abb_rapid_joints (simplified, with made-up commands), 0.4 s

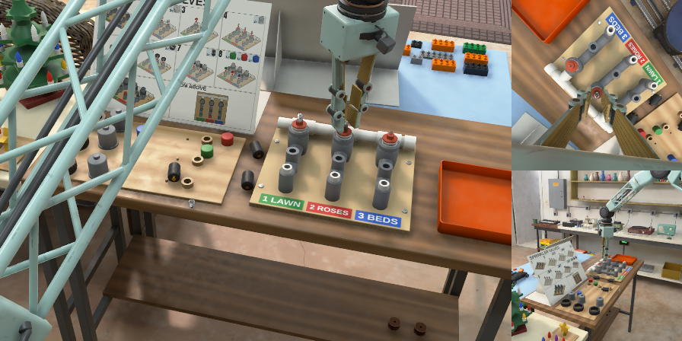R joints 41 56 75 0 49 124, 748 -621 917, 0 0 -100, -26 97 0, 26. Torso joints 177. Base. Camera -273 -190 1662, 75 -18 -63, -21 -98 3
MoveAbsJ [40.9,56.1,74.9,0.2,48.9,124.1], v10, fine, tool0;
g_MoveTo 25.8;
Set_torso [177.0];
Set_base [0.0,0.0,0.0];

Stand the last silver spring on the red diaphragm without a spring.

MoveAbsJ [40.5,53.9,76.2,0.2,49.8,118.9], v80, fine, tool0;
Set_base [0.1,0.2,0.0];
